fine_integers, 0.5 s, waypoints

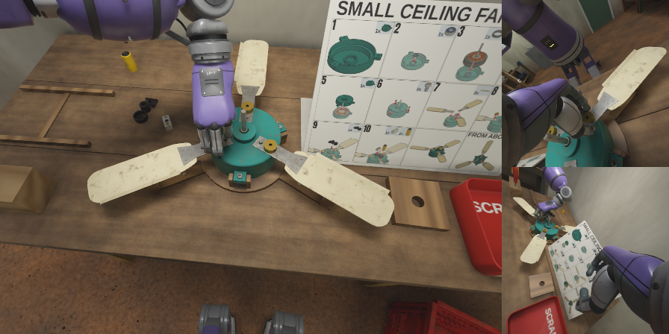R 364 -416 323, 0 0 -100, 74 67 0, 16, tips 17 25 106, 17 69 108, 6 44 74, -10 40 66. L 419 102 95, 1 1 -100, 98 20 1, 27, tips 17 -26 125, 23 -68 126, 6 -68 125, -10 -40 59. Base. Head 6 61. Camera 160 6 469, 48 5 -88, 10 -100 0
36437,-41557,32308,12681,28687,-43,1579,1670,2532,10615,1728,6870,10795,632,4350,7405,-987,4047,6601,41905,10167,9519,19898,24300,116,2741,1670,-2590,12453,2299,-6844,12559,600,-6819,12549,-1035,-4031,5930,0,0,0,969,10704

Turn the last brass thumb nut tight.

36412,-41560,32312,12682,28685,-56,1606,1664,2529,10608,1732,6861,10789,634,4309,7360,-985,4047,6611,41821,10221,9546,7806,30363,11,1685,1458,-3120,12451,2329,-6294,12560,600,-6368,12551,-1035,-4029,6650,-19,9,3,984,10695
